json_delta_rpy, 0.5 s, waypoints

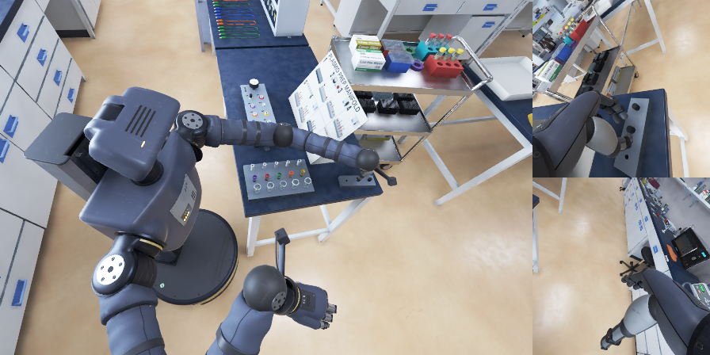R 484 -200 1035, 0 0 -100, 100 0 0, 96, tips 15 -12 123, 21 106 124, 4 106 125, -13 107 122, -28 104 102. L 725 314 859, -1 0 -100, -58 -81 1, 27, tips 16 -25 124, 24 -67 125, 6 -68 125, -10 -40 66, -21 -39 59. Base. Camera 349 -263 1663, -1 51 -86, 98 17 9

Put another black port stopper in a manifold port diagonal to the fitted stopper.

{"right": {"position": {"x": 0.0, "y": -0.2, "z": -0.1}}, "left": {"position": {"x": -0.8, "y": 0.1, "z": -17.7}, "rotation": {"roll": 0.1, "pitch": 0.0, "yaw": 0.0}, "grip": 0.21, "thumb": {"thumb_x": -1.0, "thumb_y": -3.0, "thumb_z": 0.0}, "index": {"index_x": 0.0, "index_y": 4.0, "index_z": 0.0}, "middle": {"middle_x": 0.0, "middle_y": 5.1, "middle_z": 0.0}, "ring": {"ring_x": -0.1, "ring_y": 0.0, "ring_z": -0.5}, "little": {"little_x": -0.6, "little_y": 0.1, "little_z": 0.0}}}
